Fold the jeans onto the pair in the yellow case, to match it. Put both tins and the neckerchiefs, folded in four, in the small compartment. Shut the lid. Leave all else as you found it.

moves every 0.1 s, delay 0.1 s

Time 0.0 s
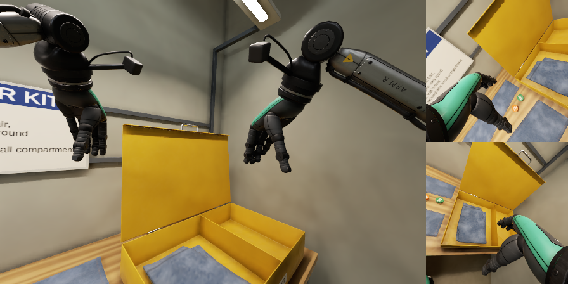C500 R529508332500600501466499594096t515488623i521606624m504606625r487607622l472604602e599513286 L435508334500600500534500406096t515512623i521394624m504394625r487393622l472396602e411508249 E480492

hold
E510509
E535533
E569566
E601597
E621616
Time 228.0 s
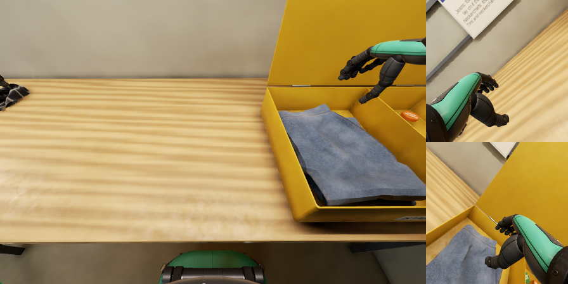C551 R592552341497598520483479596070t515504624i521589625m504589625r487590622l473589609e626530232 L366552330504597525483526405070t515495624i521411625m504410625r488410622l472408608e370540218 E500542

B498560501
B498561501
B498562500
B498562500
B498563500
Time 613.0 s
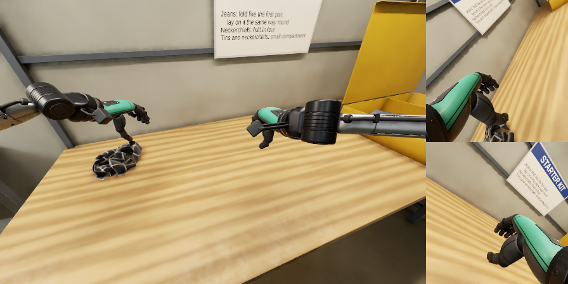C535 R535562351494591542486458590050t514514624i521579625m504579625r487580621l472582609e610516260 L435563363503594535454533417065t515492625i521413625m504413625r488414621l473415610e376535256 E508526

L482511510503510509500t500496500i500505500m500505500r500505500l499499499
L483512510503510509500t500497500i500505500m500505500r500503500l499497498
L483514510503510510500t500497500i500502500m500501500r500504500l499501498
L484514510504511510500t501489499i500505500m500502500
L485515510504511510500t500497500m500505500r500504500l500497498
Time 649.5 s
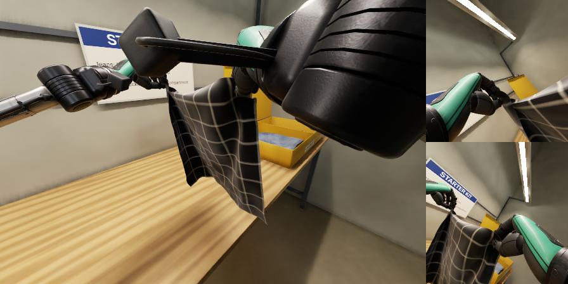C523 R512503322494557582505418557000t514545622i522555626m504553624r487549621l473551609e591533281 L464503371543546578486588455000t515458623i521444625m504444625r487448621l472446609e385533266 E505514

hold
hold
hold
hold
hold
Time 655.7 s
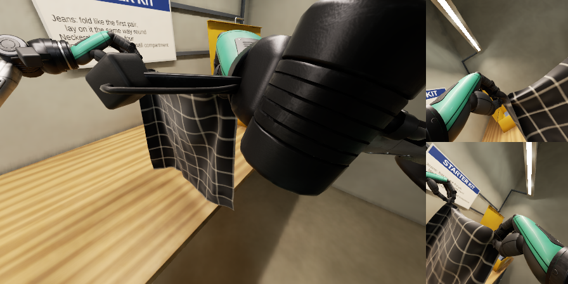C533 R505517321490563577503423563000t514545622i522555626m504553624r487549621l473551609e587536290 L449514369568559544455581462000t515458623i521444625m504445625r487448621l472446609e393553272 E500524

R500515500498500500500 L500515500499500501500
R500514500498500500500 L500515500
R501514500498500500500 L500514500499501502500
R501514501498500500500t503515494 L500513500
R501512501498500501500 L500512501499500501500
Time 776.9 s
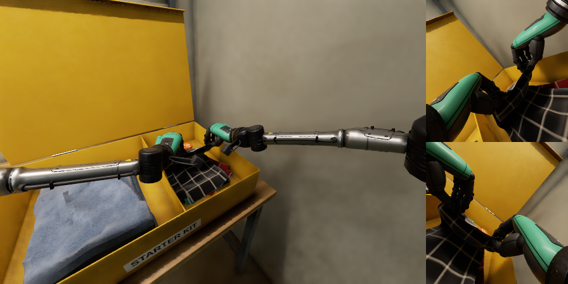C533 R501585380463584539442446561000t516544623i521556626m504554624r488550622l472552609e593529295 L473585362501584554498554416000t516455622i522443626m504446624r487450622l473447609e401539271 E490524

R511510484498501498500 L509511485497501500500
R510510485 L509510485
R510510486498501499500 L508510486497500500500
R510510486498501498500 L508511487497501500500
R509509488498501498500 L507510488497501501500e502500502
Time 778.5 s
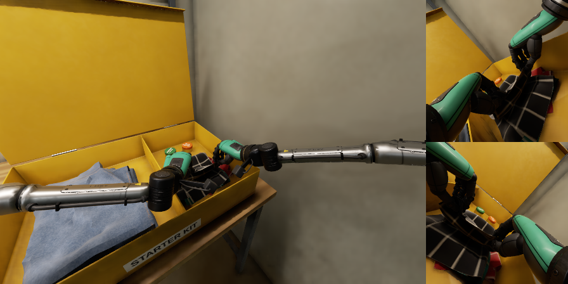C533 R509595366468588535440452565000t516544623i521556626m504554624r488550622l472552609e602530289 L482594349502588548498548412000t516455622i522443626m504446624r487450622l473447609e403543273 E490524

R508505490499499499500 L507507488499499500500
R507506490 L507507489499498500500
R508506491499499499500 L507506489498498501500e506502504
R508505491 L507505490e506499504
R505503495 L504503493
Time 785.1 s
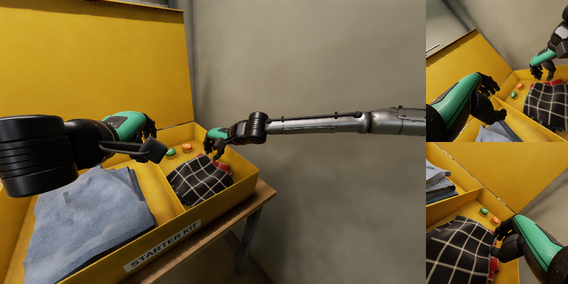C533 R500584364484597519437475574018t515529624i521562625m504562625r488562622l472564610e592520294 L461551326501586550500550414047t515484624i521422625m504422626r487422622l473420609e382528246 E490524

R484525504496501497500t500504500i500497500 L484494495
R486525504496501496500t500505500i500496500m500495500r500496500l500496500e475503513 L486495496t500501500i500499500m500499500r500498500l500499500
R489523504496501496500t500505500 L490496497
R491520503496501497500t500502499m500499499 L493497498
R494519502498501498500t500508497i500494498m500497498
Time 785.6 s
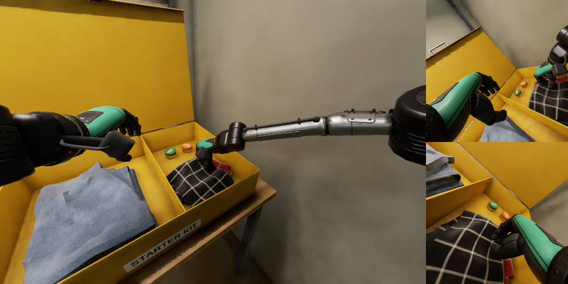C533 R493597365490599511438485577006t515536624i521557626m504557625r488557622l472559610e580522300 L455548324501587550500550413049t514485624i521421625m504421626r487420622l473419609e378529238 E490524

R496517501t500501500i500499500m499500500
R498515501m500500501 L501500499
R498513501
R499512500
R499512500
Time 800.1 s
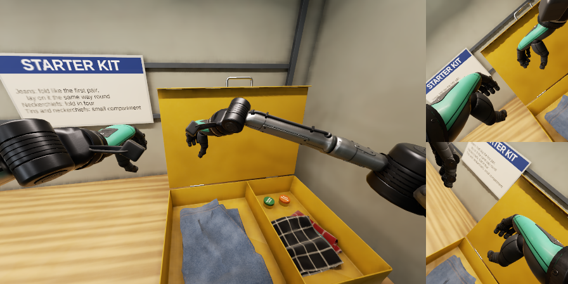C525 R487560367479594528443466575044t515517624i521576625m504576625r487577622l472578610e587544304 L452552338501587550500550413049t514485624i521421625m504421626r487420622l473419609e382555252 E490524

hold
L500499501
hold
hold
R506487502501502501500 L492501497t501501500i500499500m500499500l499499500
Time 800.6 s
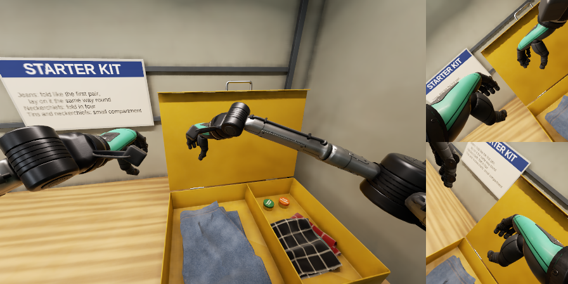C525 R487561367480594528443466575044t515517624i521576625m504576625r487577622l472578610e587546304 L452553338501587550500550413049t514485624i521421625m504421626r487420622l473419609e383557253 E490524

R513475505502505502500t500501500r500499500 L485504494501499501500t501502500i500498500r500499500l499498500
R515470507502506502500 L482505493502498501500
R515471509502505501500 L482505493m500499500r500498500
R516472511502505501500 L482507494501499500500t500501500l500499500
R516472512503505502500t500501500i500499500m500499500l500499500 L482507495501499500500t500501500i500499500m500498500
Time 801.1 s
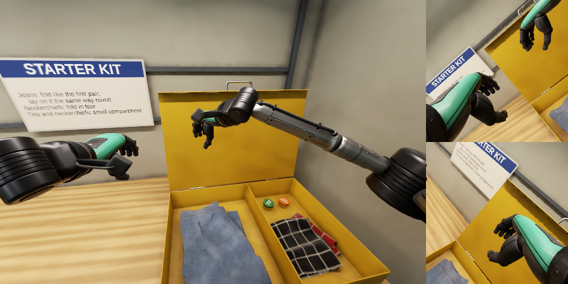C525 R493548371479592532450462578043t515518624i521576625m504576625r488576622l472578610e589542304 L444556336499586552501552414052t515487624i521419625m504420626r487419622l472417609e378556241 E490524

R516472513503506502500 L483507494501498500500
R517472513502506501500r500499500 L484507493501498500500t500502500i500498500r500498500l500498500
R518470514502506501500m500499500 L484508493502499500500
R519469516503506501500r500499500l501499500e501486499 L483508494t500502500i500498500m500498500r500498500l500498500
R521468518504506501500t500504500i500497500m500499500 L483509493501499500500
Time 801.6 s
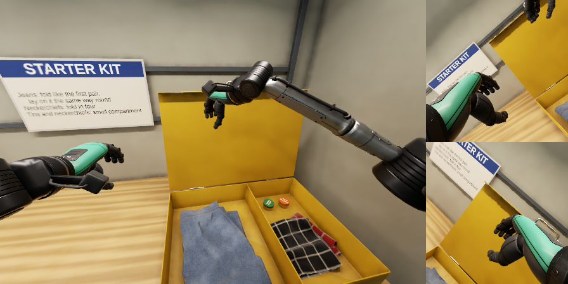C525 R503533379480590538460457581041t515519624i521575625m504575625r488575622l472578610e589537303 L435561333498584554503554416056t515489624i521417625m504418625r487417622l472414609e374551228 E490524

R523466520504507501500t500501500i500499500m500499500r500499500 L484510493502499500500t500502500i500498500m500498500r500498500l500499500
R523467521503507501500t500503500i500498500m500498500l500499500 L485511493502499500500
R522468522503507501500t500499500m500499500r500499500 L484511493502499500500t500502500i500498500m501498500l500499500
R521471524503506501500t500500501m500499500r500499500 L484511494502499500500t500502500r500499500l500499500
R519473524504506501500t499500500r500499500l500499500 L485511494t500502500i500498500m500498500r500498500l500498500
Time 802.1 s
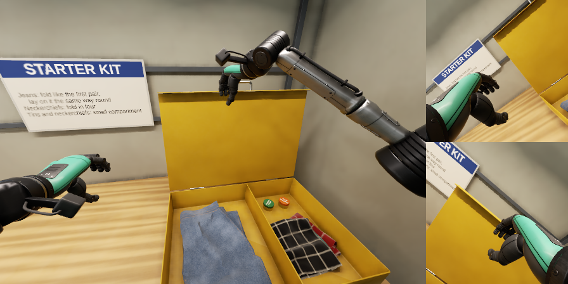C525 R515516390484587546471451583037t515521624i521573625m504573625r488574622l473576610e586530304 L426566329497582557504557418061t515491624i521415625m504415625r487415622l472412609e373543215 E490524

R516478524504507501500t500501500m500499500r500499500 L486510493501499500500
R513483524504507501500t500502500r500499500 L487509493502499500500t500502500i500498500m500498500r500498500l500499500
R510488524503505501500t500501500m500499500l500499500 L487509494502499500500
R507491524502503500500t500501500r500499500 L487510495t500502500l500499500
R506493523502503500500i500499500m500499500l500499500 L488509495501499500500m500499500
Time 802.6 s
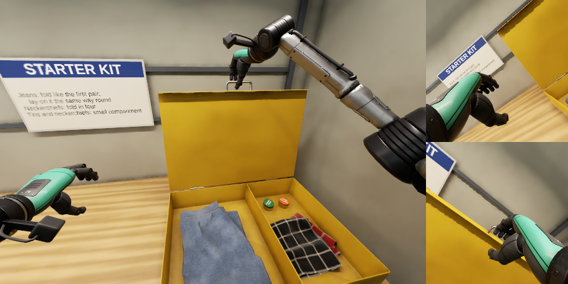C525 R522506403487585552480447582035t515522625i521572625m504572625r488573622l473575610e579526306 L418572326496580559506559420066t515494624i521413625m504413625r487412622l472410609e374536207 E490524

R506494523502503500500t500501500r500499500l500499500 L489509495i500499500m500499500r500499500l500499499
R507495523502503500500i500499500m500499500r500499500l500499500 L489509495501499501500t500501500m500499500
R506495523r500499500l500499500 L489508495t500501500i500498500m500498500r500498500l500498499
R506496522502502500500i500499500m500499500l500499500 L490508495501500500500m500499500
R505498520502503500500 L491507495501500500500
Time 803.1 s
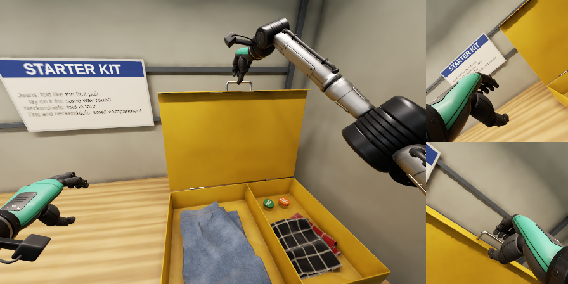C525 R526503416489584554484445582033t515523625i521571625m504571625r488571622l472574610e568522308 L412576324494579561506561421069t515495624i522411625m504411625r487411622l473413610e375532203 E490524

R503499513 L494504497501499500500l499496499
hold
R501499500
hold
R501500501t500501500r500498500l500498500
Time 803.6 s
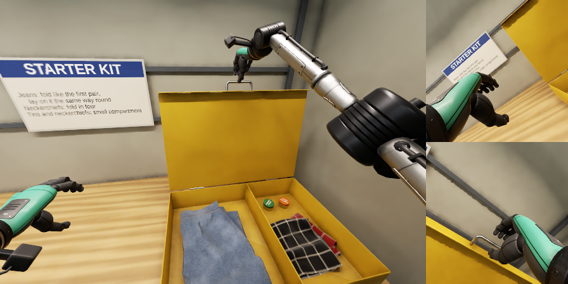C525 R527502420490583555486444582032t515523625i521571625m504570625r488571622l472573610e565520308 L410578323494579562507562422069t515495624i522411625m504411625r487410622l472409609e375531202 E490524

R499504505t500505499i500498500m500499500
R497508510t500503500m500498500r500498500
R497511511t500504500m500499500r500498500l500498500
R498510510t501509498i500495499m500497499r500498500l500498500
R499509508t500501500i500499500m500499500
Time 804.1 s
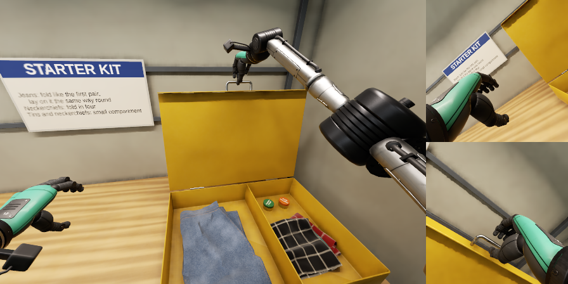C525 R526506424490583555486444582027t515527624i521569625m504569625r488568622l472571610e560520308 L410578323494579561507562422069t515495624i522411625m504411625r487410622l472409609e376531202 E490524

R499507506t500505499i500497500m500498500r500499500l500499500
R499506504t499496501i500500501
R500505503
R500503502
hold
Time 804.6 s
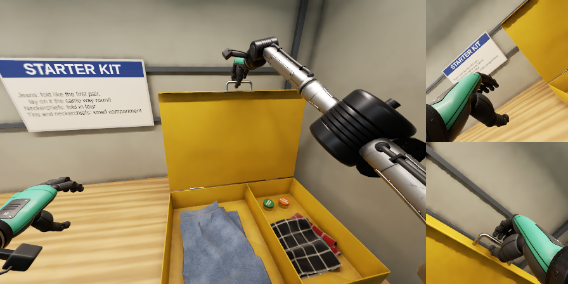C525 R526509427490583555486444581023t515528624i521566626m504567625r488567622l472570610e557521309 L410578323494579561507562422069t515495624i522411625m504411625r487410622l472409608e375531202 E490524

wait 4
R500500500
hold
hold
R499501500t500501500i500498499r500497500l500497500
Rt501507499i500495499m500499500r500495500l500495500
R500501500t500502500i500497500m500498500r500498500l500497500
Rt500504500i500496500m500496500r500495500l500495500
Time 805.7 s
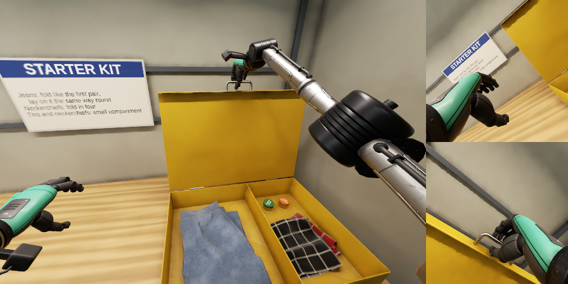C525 R525510428490583555486444581019t515531624i521563625m504566625r488564622l472566610e557521309 L410578323494579561507562422069t515495624i522411625m504411625r487410622l472409608e375531202 E490524

R500501501t500502500i500497500m500496500
Rt500503500m500495500
Rt500503499i500498500m500499500
Rt501511497i500494498m500498499
Rt500501500i500499500m500499500
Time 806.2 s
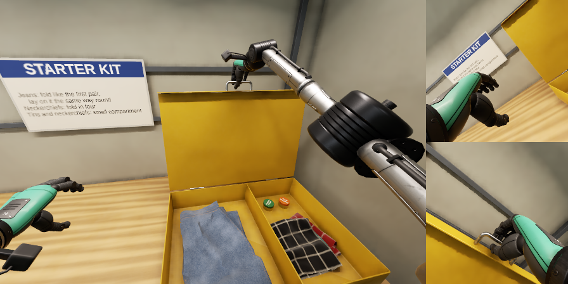C525 R525510428490583555486444581010t515535624i521559625m504561625r488560622l472562610e557521309 L410578323494579561507562422069t515495624i522411625m504411625r487410622l472409609e375531202 E490524

Rt500506498i500497499m500498499
Rt501510496i499495498m500496499r500496500l500495500
Rt501509497i499495498r500499500l500498500
Rt501512496i500494498m500496499r500496500l501495499
Rt502514494i500494498m500497499r500497500
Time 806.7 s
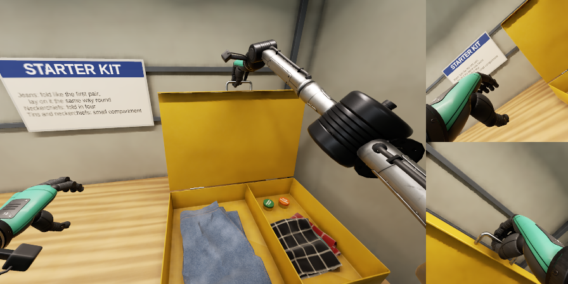C525 R525511428490583555486444581000t516542622i520553623m504556623r488557622l472559609e557521309 L410578323494579561507562422069t515495624i522411625m504411625r487410622l472409608e375531202 E490524

Rt502514494l500497500
R500498500t501512496r500498500
Rt501510496i500496498
Rt502514494i499494498m500499500r500499500l501498499
Rt502518492i499492497m500498500
Rt503523489i499490496m500497499l501498499
Rt503523488i500489495m500497499
Rt504525488i500488495m500496499r500498500
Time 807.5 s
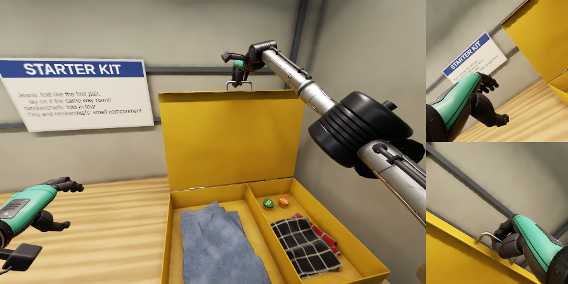C525 R525511428490583555486444581000t515543622i521552623m504552622r488554622l472556609e557522309 L410578323494579561507562422069t515495624i522411625m504411625r487410622l472409608e375531202 E490524

hold
Ri498488495
Rt504526487i498488495m501497499r500498500
hold
Ri498487494
Rr500499500
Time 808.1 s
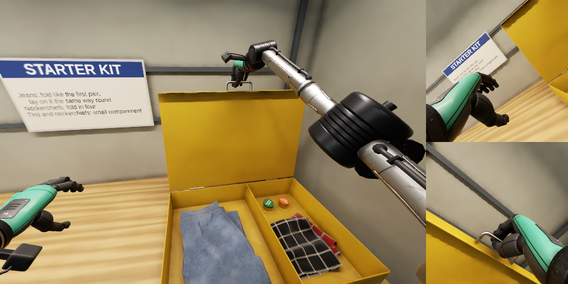C525 R525511428490583555485444581000t515544622i523550624m505550623r488550622l472556609e557522309 L410578323494579562507562422069t515495624i522411625m504411625r487410622l472409608e375531202 E490524

hold
Rt505527486i501486493m500497498
R501497497
R502496492e519502499
R503495486501500501500i495489495
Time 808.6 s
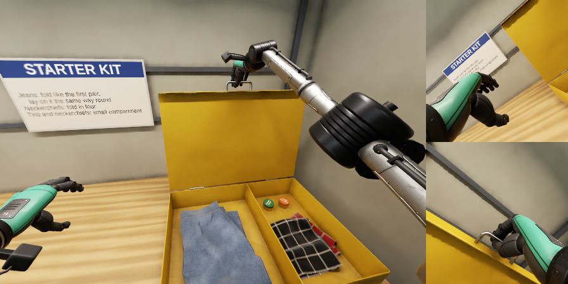C525 R526511427491583555486444581000t515545622i526548623m505550622r488550622l473557609e561523309 L410578323494579561507562422069t515495624i522411625m504411625r487410622l472409609e375531202 E490524

R504494479i494490496
R505494473502500501500i494490495
R505495470502500501500t504525487i495488494
R506496467502500501500i496487493m500496499r500499500
R507496466
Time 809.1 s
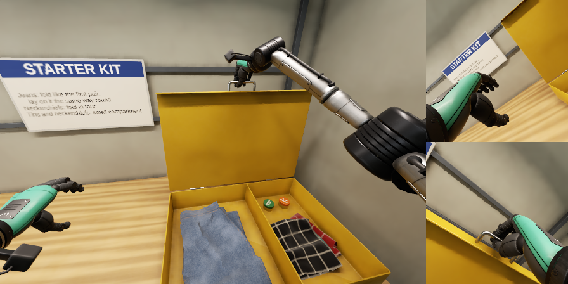C525 R527511415490581558486441580000t515545622i524549624m505550622r488550622l472557609e580529306 L410578323494579561507562422069t515495624i522411625m504411625r487410622l472409608e375531202 E490524

R507497465501500501500i495488494
R506498465502500501500t504526487i494489495
R506500464502500501500e528504485
R506501464502500501500i493488494
R507502464i495486493m500496498r500499500l501497499
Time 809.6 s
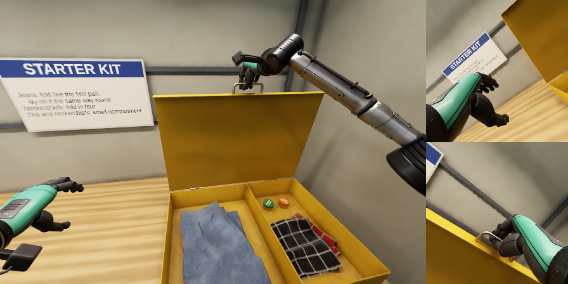C525 R530512397489578561487438577000t515545622i524550624m505549623r488549622l472558609e596532298 L410578322494579561507562422069t515495624i522411625m504411625r487410622l472409608e375531201 E490524

R507502465501500500500
R506503466502500500500t504526486
R507503467502500501500t505526486i498485493l502497499 L500500499
R507504470502500501500
R506504473l502497499
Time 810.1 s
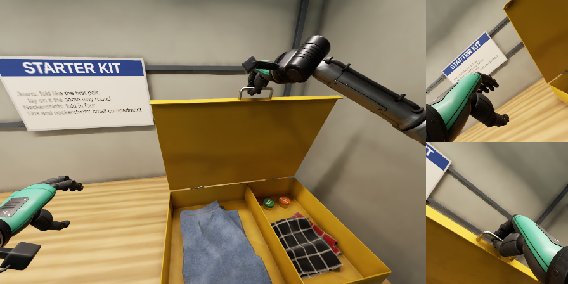C525 R533515380488576564487435574000t513545622i519551624m504549623r488549622l472558609e607536289 L410577322494579561507562422069t515495624i522411625m504411625r487410622l472409608e376531201 E490524

R506503477501500501500l501498499
R505502481i501483492l500498499e511498487
R504501485r499500500
R504500488500501500500
R503498492
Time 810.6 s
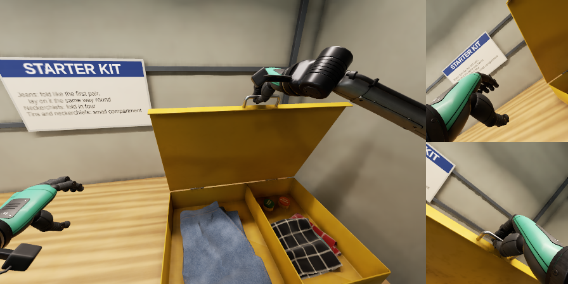C525 R535520370488574566487433573000t513545622i519551625m504549623r487549622l472558609e613537283 L410578323494579561507562422069t515495624i522411625m504411625r487410622l472409608e375531202 E490524

Ri500484492r501499499l500499500
hold
Rl499499500
Ri499485493r501496498l499498500
R501496499
Rr500497499l500497499 B499500500
